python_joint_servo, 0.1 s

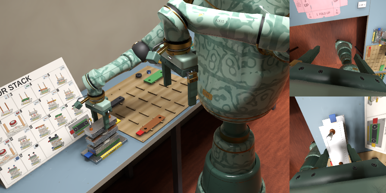R joints 40 27 -39 75 80 -116 43, 498 -259 127, 0 0 -100, 35 -94 0, 56. L joints 132 47 -110 99 158 -119 89, 427 254 527, 0 0 -100, 0 -100 0, 110. Torso joints 474. Base. Camera 880 987 1068, -36 -76 -54, -88 47 -8
right.servo_j([0.704, 0.466, -0.679, 1.314, 1.400, -2.020, 0.757])
right.gripper.move(0.056)
left.servo_j([2.307, 0.820, -1.922, 1.724, 2.756, -2.070, 1.549])
left.gripper.move(0.110)
torso.move(0.474)
base.move(0.000, 0.000, 0.000)

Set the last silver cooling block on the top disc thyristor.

right.servo_j([0.701, 0.469, -0.678, 1.318, 1.401, -2.020, 0.757])
right.gripper.move(0.070)
left.servo_j([2.308, 0.820, -1.922, 1.725, 2.756, -2.070, 1.549])
